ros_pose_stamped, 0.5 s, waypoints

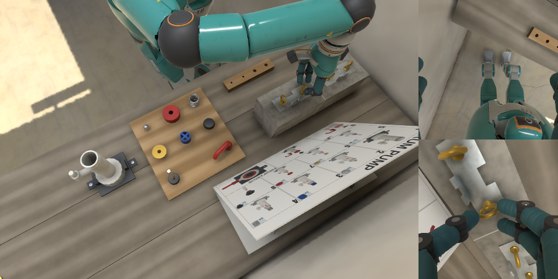R 571 -119 986, 0 0 -100, -67 74 1, 18, tips 0 -18 145, 12 17 146, -12 17 147. L 424 117 1176, 0 0 -100, 0 -100 0, 126, tips 0 75 145, 12 -74 147, -12 -74 147. Camera 601 -567 1568, -23 28 -93, 80 60 -1
right_pose: {position: {x: 0.5710, y: -0.1192, z: 0.9864}, orientation: {x: 0.362, y: -0.932, z: -0.003, w: 0.001}}
right_gripper: {position: 0.0179}
right_thumb: {thumb_x: 0.0000, thumb_y: -0.0181, thumb_z: 0.1452}
right_index: {index_x: 0.0115, index_y: 0.0170, index_z: 0.1464}
right_middle: {middle_x: -0.0115, middle_y: 0.0168, middle_z: 0.1465}
left_pose: {position: {x: 0.4239, y: 0.1171, z: 1.1759}, orientation: {x: 1.000, y: 0.000, z: 0.000, w: 0.000}}
left_gripper: {position: 0.1261}
left_thumb: {thumb_x: 0.0000, thumb_y: 0.0751, thumb_z: 0.1454}
left_index: {index_x: 0.0115, index_y: -0.0741, index_z: 0.1465}
left_middle: {middle_x: -0.0115, middle_y: -0.0741, middle_z: 0.1465}

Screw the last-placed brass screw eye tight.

right_pose: {position: {x: 0.5710, y: -0.1191, z: 0.9864}, orientation: {x: 0.800, y: -0.600, z: -0.003, w: -0.001}}
right_gripper: {position: 0.0178}
right_thumb: {thumb_x: 0.0000, thumb_y: -0.0179, thumb_z: 0.1452}
right_index: {index_x: 0.0115, index_y: 0.0171, index_z: 0.1464}
right_middle: {middle_x: -0.0115, middle_y: 0.0172, middle_z: 0.1466}
left_pose: {position: {x: 0.4238, y: 0.1170, z: 1.1762}, orientation: {x: 1.000, y: 0.000, z: 0.000, w: 0.000}}
